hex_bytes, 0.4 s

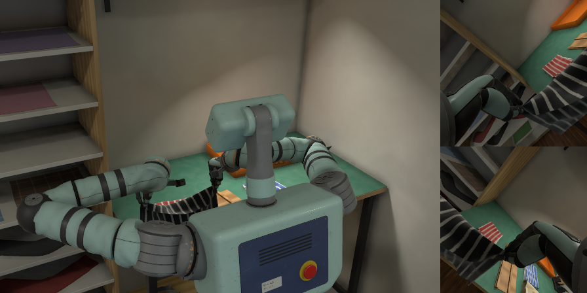R 0 771 1316, -8 98 15, -47 -17 86, 0, tips 12 27 104, 17 37 104, 4 39 104. L -199 772 1207, -8 98 15, 47 17 -87, 0, tips 12 -28 104, 17 -39 104, 3 -43 103. Base. Camera 1013, 1 44 90, 100 -2 0

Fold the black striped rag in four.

7DF75791E7F88037FEFFF8008008008008008008008008008168A391A800800800FFF800800800800800800800800800800800800
